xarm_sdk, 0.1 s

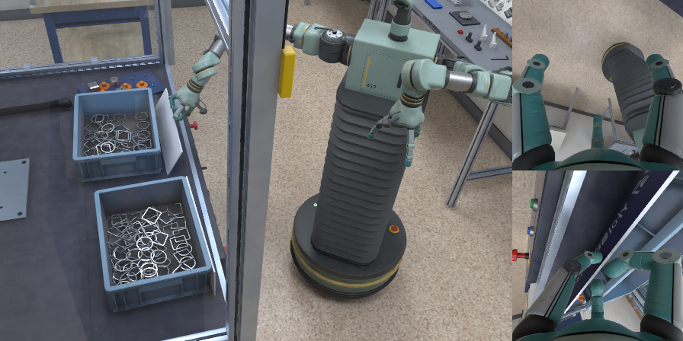R 339 -722 99, 30 -40 -87, 52 -70 50, 10, tips 0 0 147, 17 10 108, -17 9 108. L 481 107 378, 0 0 -100, 0 -100 0, 142, tips 0 82 147, 71 -41 147, -71 -41 147. Base. Camera 1755 118 1363, -69 -24 -68, -37 93 5
right.set_servo_cartesian([339.0, -721.6, 99.5, 150.3, 0.0, 36.6])
right.set_gripper_position(58)
right.move_thumb(0.0, -0.1, 146.5)
right.move_index(16.6, 9.7, 108.3)
right.move_middle(-16.7, 9.2, 108.3)
left.set_servo_cartesian([480.8, 106.8, 377.9, -179.9, 0.1, 0.1])
left.set_gripper_position(850)
left.move_thumb(0.0, 82.0, 146.6)
left.move_index(71.1, -41.1, 146.5)
left.move_middle(-71.1, -41.1, 146.5)
base.move(0.0, 0.0, 0.0)

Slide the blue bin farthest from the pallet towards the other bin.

right.set_servo_cartesian([340.2, -723.6, 100.7, 150.1, 0.0, 36.7])
right.move_thumb(0.0, -0.4, 146.4)
left.set_servo_cartesian([480.6, 106.9, 378.0, -179.9, 0.1, 0.1])
